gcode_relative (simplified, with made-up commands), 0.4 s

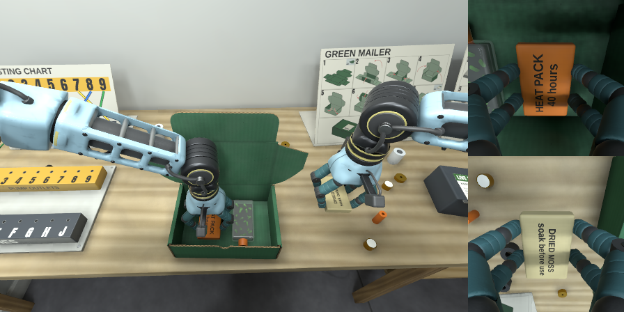R 390 -219 141, 0 0 -100, 2 100 0, 46, tips 19 -30 131, 19 32 131, -19 32 131, -19 -31 131. L 390 60 31, 0 0 -100, 2 100 0, 49, tips 19 32 131, 19 -33 131, -19 -33 131, -19 32 131. Base. Head 0 48. Camera 132 -1 560, 66 0 -75, 0 -100 0

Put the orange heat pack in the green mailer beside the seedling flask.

T1 G91 G1 X0.0 Y0.0 Z0.0 A0.0 B0.0 C0.0 S31.8
T2 G91 G1 X-0.1 Y0.1 Z-5.1 A0.0 B0.0 C0.0 S34.5
T2 M100 (thumb) 0.0 10.2 1.8
T2 M100 (index) 0.0 -14.2 3.8
T2 M100 (middle) 0.0 -14.1 3.8
T2 M100 (ring) 0.0 14.6 3.8
